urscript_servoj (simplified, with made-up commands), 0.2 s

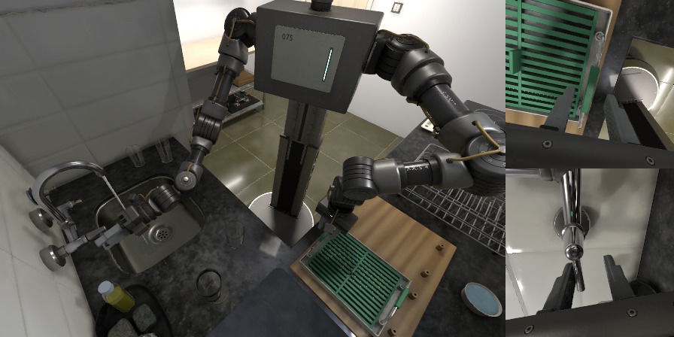R joints 35 5 -26 45 32 -6 -79, 796 -313 996, 95 -30 -13, -19 -17 -97, 37. L joints 80 38 -110 114 -69 -17 144, 417 259 966, -1 0 -100, -35 -94 0, 40. Torso joints 916. Base. Camera 876 198 1637, -63 -31 -72, -46 89 3
right: servoj([0.6172, 0.0810, -0.4564, 0.7768, 0.5562, -0.1079, -1.3824])
right: rq_move(168)
left: servoj([1.3922, 0.6685, -1.9140, 1.9929, -1.2101, -0.3043, 2.5106])
left: rq_move(163)
set_torso([0.916])
set_base([0.000, 0.000, 0.0000])

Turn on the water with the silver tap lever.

right: servoj([0.6195, 0.0759, -0.4678, 0.7730, 0.5654, -0.1238, -1.4056])
right: rq_move(171)
left: servoj([1.3927, 0.6685, -1.9136, 1.9904, -1.2099, -0.3020, 2.5084])
set_base([0.000, 0.000, -0.0003])
